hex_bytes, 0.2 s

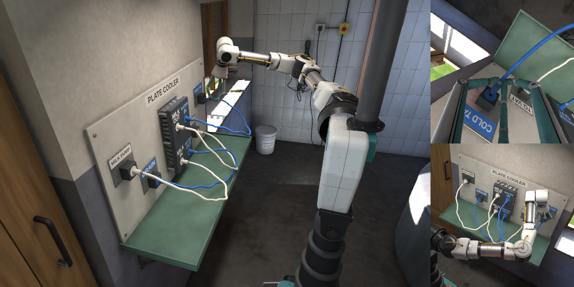R -22 507 1344, -20 95 23, -28 17 -95, 3, tips 0 -13 198, 3 4 199, -2 6 195. Base. Camera 782, -2 50 86, 100 4 0

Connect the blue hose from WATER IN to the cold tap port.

7927F881D7FC7FD7F2969800800800800800800800800800800800800
